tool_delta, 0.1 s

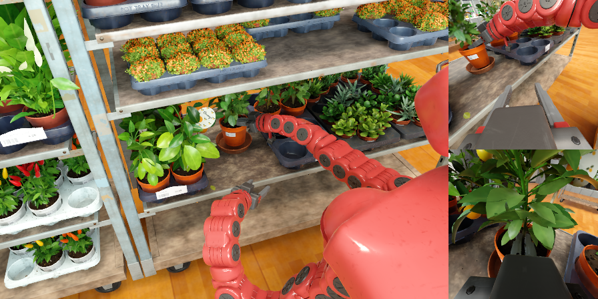R 6 802 1163, -72 34 61, 63 -6 78, 6. L 78 828 823, 42 42 81, 88 4 -48, 50. Camera 1411, -3 63 78, 100 4 0

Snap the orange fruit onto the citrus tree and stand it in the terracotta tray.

R492500502500500500495 L500500500500500500500
